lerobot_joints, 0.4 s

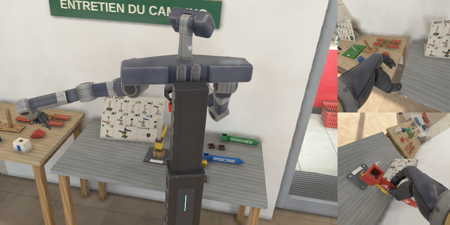R joints 10 38 -36 103 44 -102 -36, 432 -15 1108, 10 -13 -99, 17 98 -11, 3, tips 15 35 124, 23 53 125, 7 53 124, -10 43 56, -22 42 51. L joints 61 71 80 39 -29 -96 -71, 314 683 1039, 15 -40 -90, -94 -35 0, 56, tips 15 -12 125, 24 -82 125, 6 -83 125, -10 -40 66, -21 -40 59. Torso joints 744. Base. Camera -1229 253 1938, 87 -13 -48, -13 -99 3
{"right_j1.pos": 9.6, "right_j2.pos": 37.6, "right_j3.pos": -36.4, "right_j4.pos": 102.8, "right_j5.pos": 43.6, "right_j6.pos": -102.3, "right_j7.pos": -35.7, "right_grip.pos": 3, "right_thumb_x.pos": 15.0, "right_thumb_y.pos": 34.8, "right_thumb_z.pos": 123.9, "right_index_x.pos": 23.3, "right_index_y.pos": 53.1, "right_index_z.pos": 125.2, "right_middle_x.pos": 6.7, "right_middle_y.pos": 53.1, "right_middle_z.pos": 124.4, "right_ring_x.pos": -10.4, "right_ring_y.pos": 43.3, "right_ring_z.pos": 55.5, "right_little_x.pos": -22.2, "right_little_y.pos": 42.3, "right_little_z.pos": 50.9, "left_j1.pos": 60.6, "left_j2.pos": 70.8, "left_j3.pos": 80.1, "left_j4.pos": 38.5, "left_j5.pos": -29.1, "left_j6.pos": -95.6, "left_j7.pos": -71.2, "left_grip.pos": 58, "left_thumb_x.pos": 14.7, "left_thumb_y.pos": -11.7, "left_thumb_z.pos": 124.5, "left_index_x.pos": 23.9, "left_index_y.pos": -82.2, "left_index_z.pos": 125.3, "left_middle_x.pos": 6.5, "left_middle_y.pos": -82.6, "left_middle_z.pos": 125.2, "left_ring_x.pos": -9.8, "left_ring_y.pos": -40.3, "left_ring_z.pos": 66.1, "left_little_x.pos": -21.1, "left_little_y.pos": -39.5, "left_little_z.pos": 59.3, "t1.pos": 744.4, "forward.pos": 0.0, "left.pos": 0.0, "turn_left.pos": 0.0}

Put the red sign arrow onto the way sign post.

{"right_j1.pos": 4.3, "right_j2.pos": 43.2, "right_j3.pos": -36.9, "right_j4.pos": 95.5, "right_j5.pos": 55.4, "right_j6.pos": -103.0, "right_j7.pos": -49.4, "right_grip.pos": 0, "right_thumb_x.pos": 16.2, "right_thumb_y.pos": 48.8, "right_thumb_z.pos": 119.3, "right_index_x.pos": 22.4, "right_index_y.pos": 46.8, "right_index_z.pos": 122.8, "right_middle_x.pos": 5.8, "right_middle_y.pos": 46.0, "right_middle_z.pos": 121.3, "right_ring_x.pos": -10.7, "right_ring_y.pos": 43.7, "right_ring_z.pos": 55.3, "right_little_x.pos": -21.8, "right_little_y.pos": 42.2, "right_little_z.pos": 50.8, "left_j1.pos": 60.6, "left_j2.pos": 70.8, "left_j3.pos": 80.1, "left_j4.pos": 38.5, "left_j5.pos": -29.1, "left_j6.pos": -95.6, "left_j7.pos": -71.3, "left_grip.pos": 58, "left_thumb_x.pos": 14.8, "left_thumb_y.pos": -11.8, "left_thumb_z.pos": 124.6, "left_index_x.pos": 24.0, "left_index_y.pos": -83.0, "left_index_z.pos": 125.1, "left_middle_x.pos": 6.5, "left_middle_y.pos": -82.4, "left_middle_z.pos": 125.1, "left_ring_x.pos": -9.8, "left_ring_y.pos": -40.3, "left_ring_z.pos": 66.3, "left_little_x.pos": -20.8, "left_little_y.pos": -39.5, "left_little_z.pos": 59.2, "t1.pos": 744.4, "forward.pos": 0.0, "left.pos": 0.0, "turn_left.pos": 0.0}
